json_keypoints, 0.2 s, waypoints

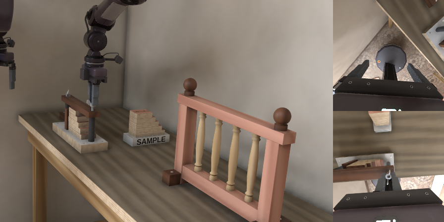R 351 -251 173, 0 0 -100, -42 -91 0, 16. L 272 144 179, 0 -1 -100, 24 -97 1, 110. Base. Camera -825 -1274 540, 83 51 -24, 54 -84 7
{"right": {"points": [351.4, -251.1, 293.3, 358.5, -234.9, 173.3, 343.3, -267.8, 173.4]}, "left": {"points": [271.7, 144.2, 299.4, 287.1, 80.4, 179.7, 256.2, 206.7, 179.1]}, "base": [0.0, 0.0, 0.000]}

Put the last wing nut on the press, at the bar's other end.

{"right": {"points": [350.4, -250.7, 288.6, 354.2, -241.8, 168.5, 345.9, -259.9, 168.6]}, "left": {"points": [271.4, 144.3, 299.4, 286.9, 80.5, 179.7, 256.0, 206.8, 179.0]}, "base": [-0.1, -0.1, 0.000]}
